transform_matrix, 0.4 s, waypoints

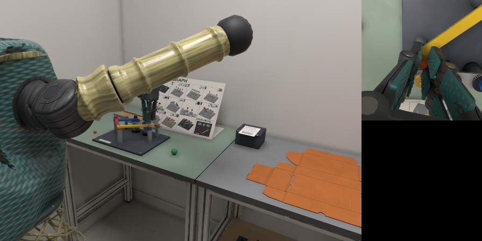R 598 -171 140, 0 0 -100, 32 95 0, 11. Base. Camera -446 -786 563, 86 37 -34, 41 -91 3
matrix: -0.947 0.323 0.004 0.598 0.323 0.947 0.002 -0.171 -0.003 0.003 -1.000 0.140; gripper: 0.011
base: 0.000 0.000 0.000

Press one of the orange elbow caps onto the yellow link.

matrix: -0.947 0.322 0.005 0.598 0.322 0.947 0.002 -0.172 -0.004 0.003 -1.000 0.136; gripper: 0.000
